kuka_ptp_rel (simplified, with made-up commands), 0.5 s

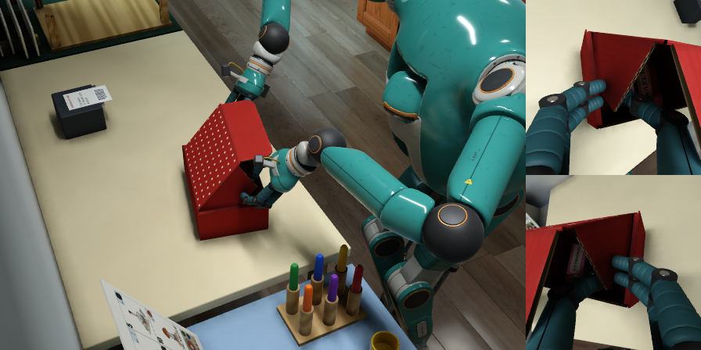R joints 77 70 -71 125 -136 48 -4, 516 -112 127, 57 41 -71, 18 -91 -38, 0, tips 0 -9 145, 12 6 145, -12 7 146. L joints 71 66 -62 124 -133 53 -10, 512 102 122, 55 -41 -73, -19 -91 37, 19, tips 0 17 145, 12 -17 147, -12 -20 147. Torso joints 451. Base. Camera 718 1046 1039, -18 -72 -67, -97 24 1

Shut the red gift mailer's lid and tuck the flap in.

R: PTP_REL {A1 -0.03, A2 -0.07, A3 -0.03, A4 -0.06, A5 -0.02, A6 0.00, A7 0.00}
L: PTP_REL {A1 -3.71, A2 9.12, A3 0.63, A4 9.69, A5 -1.24, A6 -2.22, A7 2.93}
L: GRIP(53.0)
L: SET_thumb({thumb_x 0.0, thumb_y 22.5, thumb_z 0.0})
L: SET_index({index_x 0.0, index_y -21.7, index_z 0.0})
L: SET_middle({middle_x 0.0, middle_y -19.1, middle_z -1.1})
